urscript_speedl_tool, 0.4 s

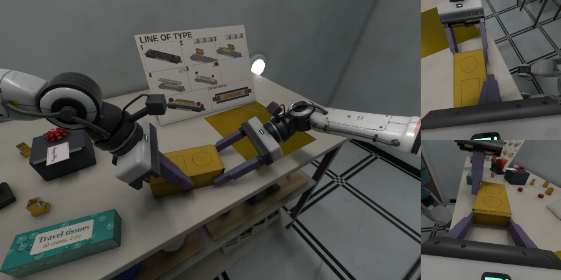R 10 378 332, -85 47 -22, -25 0 97, 92. L -56 344 252, 48 87 12, 27 -1 -96, 0. Base. Camera 397, 0 65 76, 100 0 0

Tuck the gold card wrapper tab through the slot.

speedl(in_tool([0.000, 0.000, 0.000, 0.00, 0.00, 0.00]), a=5) # right
rq_move(80) # right
speedl(in_tool([0.000, 0.032, 0.002, 0.00, 0.00, 0.00]), a=5) # left
rq_move(253) # left
set_base([0.000, 0.000, 0.000])
